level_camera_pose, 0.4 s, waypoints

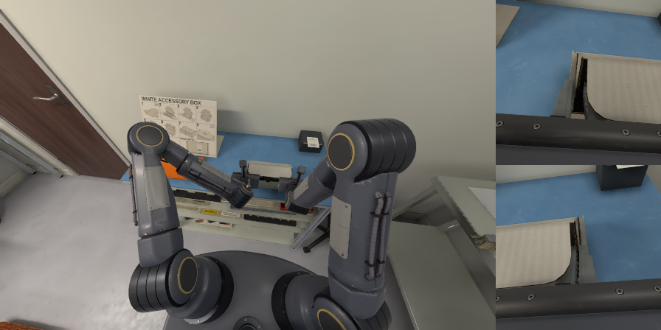R 192 614 436, 12 53 84, 99 1 -15, 2. L 1 614 463, 12 53 84, 99 -1 -13, 14. Base. Head 8 50. Camera 703, 0 77 64, 100 0 0
R548653359512553584599501485002 L500654366512553584599499487014 B500500500 E500500

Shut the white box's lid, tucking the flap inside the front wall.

R548654359513553584599501484000 L498651358511555583599499487014
